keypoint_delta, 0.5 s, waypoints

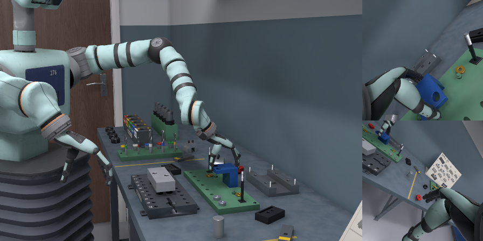R -208 314 904, 0 100 0, 100 0 -9, 81, tips 13 -10 103, 18 89 104, 3 90 105. L 133 421 1323, 0 100 0, -96 0 -27, 71, tips 13 3 105, 20 -82 106, 6 -79 105. Base. Camera 500, 0 20 98, 100 1 0

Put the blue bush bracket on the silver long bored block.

R501500501499499498499500500t500500500 L500488500519500505481500495t501466498i499517501m499516498 B500500500
